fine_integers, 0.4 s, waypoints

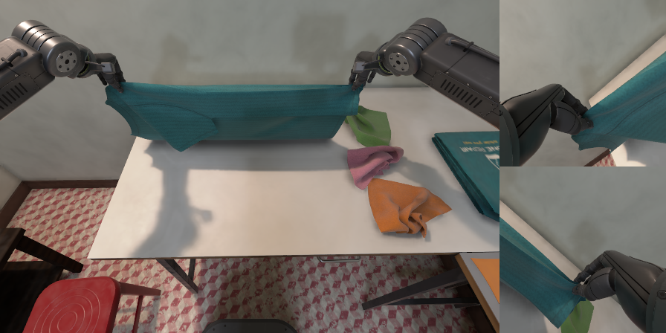R 673 -275 1072, 21 0 -98, 98 1 21, 0, tips 14 31 105, 19 44 106, 2 41 106, -11 38 102, -23 40 92. L 664 338 1072, 20 0 -98, -98 -2 -20, 0, tips 14 -30 105, 19 -44 106, 5 -42 106, -11 -40 102, -23 -40 92. Base. Head 0 52. Camera 130 0 1411, 62 0 -79, 0 -100 0
67295,-27474,107216,20936,21215,2175,0,1363,3108,10526,1913,4427,10617,151,4074,10573,-1053,3804,10186,-2318,4021,9197,66438,33783,107171,-21346,20938,-2200,22,1357,-3013,10542,1855,-4354,10597,511,-4236,10571,-1098,-3960,10242,-2268,-3974,9199,0,0,0,6,9022

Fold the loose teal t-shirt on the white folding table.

67267,-27500,107236,20937,21212,2179,0,1738,6421,8727,1507,2369,9593,454,3202,10092,-1049,3786,10177,-2309,4018,9197,66387,33811,107187,-21346,20935,-2197,0,1705,-6492,8690,1550,-2358,9568,424,-3273,10025,-1049,-3874,10253,-2261,-3970,9198,6,8,0,-5,9020
